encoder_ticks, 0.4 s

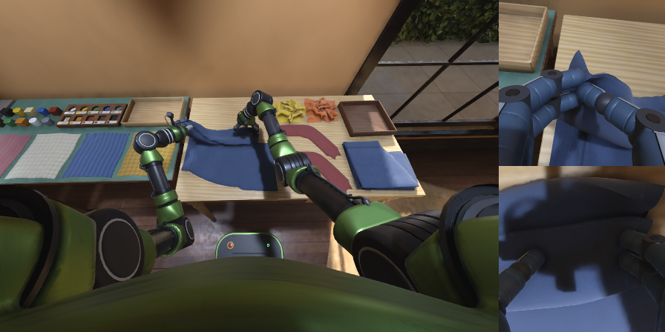R joints -16 42 54 38 -84 105, 686 14 836, 2 -1 -100, 1 -100 1, 69, tips 0 -44 145, 12 42 147, -12 42 147. L joints 23 6 110 59 -81 54, 648 307 957, 87 0 -50, 1 -100 0, 0, tips 0 4 141, 12 -6 144, -12 -7 145. Torso joints 578. Base. Head 0 62. Camera 99 1 1565, 47 0 -88, 0 -100 0
1871,2522,2665,2475,1090,3239,69,0,-44,145,12,42,147,-12,42,147,2306,2120,3301,2722,1132,2664,0,0,4,141,12,-6,144,-12,-7,145,578,0,0,2048,2047,2753

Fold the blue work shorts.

1872,2522,2649,2476,1102,3229,70,0,-44,145,12,43,147,-12,43,147,2306,2119,3301,2722,1132,2664,0,0,-16,128,12,12,134,-12,12,134,578,0,0,2048,2047,2753
